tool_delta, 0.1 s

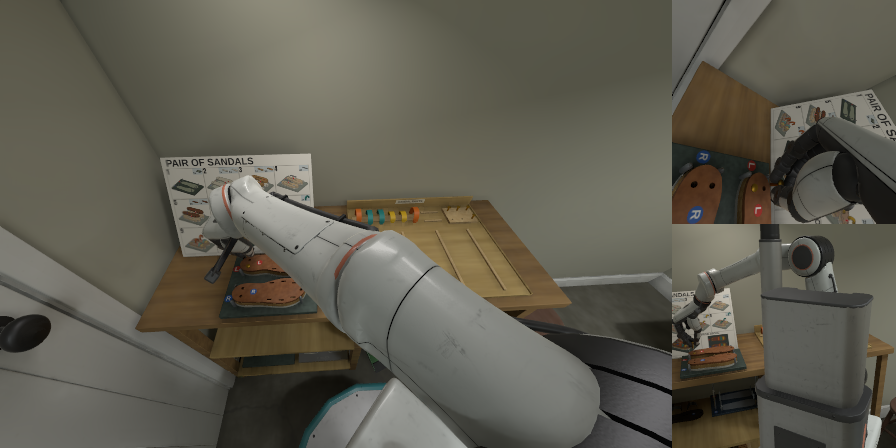R -248 498 375, 12 96 24, -90 0 44, 0, tips 21 57 176, 34 79 178, 9 75 177, -14 59 82, -31 58 75. Base. Head 43 46. Camera 1388, 0 72 69, 100 0 0

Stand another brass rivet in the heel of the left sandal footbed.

R499499500500500500501t501504499i498497499m500498499r500500499l500500500 B500500500
